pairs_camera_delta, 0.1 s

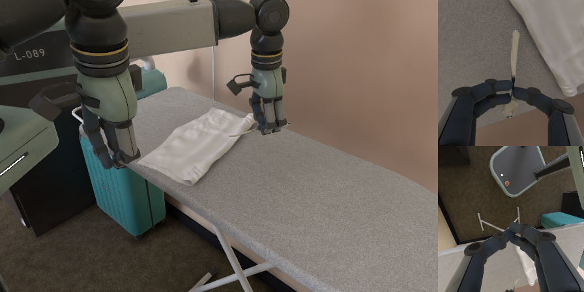R -146 18 468, -11 74 66, -70 -53 48, 0, tips 0 -4 144, 12 5 146, -12 4 146. L 100 -39 725, 6 81 58, -34 -53 77, 0, tips 0 11 130, 12 -6 130, -12 -7 131. Camera 1338, 0 -83 -56

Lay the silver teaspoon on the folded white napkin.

R: position x=+0 y=+0 z=+0 thumb thumb_x=+0 thumb_y=+1 thumb_z=+0 index index_x=+0 index_y=+0 index_z=+0 middle middle_x=+0 middle_y=-2 middle_z=+0 | L: position x=-36 y=-12 z=+20 rotation rx=+0.4 ry=-9.7 rz=-6.2 grip=-1 thumb thumb_x=+0 thumb_y=-2 thumb_z=-1 index index_x=+0 index_y=+3 index_z=-1 middle middle_x=+0 middle_y=+2 middle_z=-1
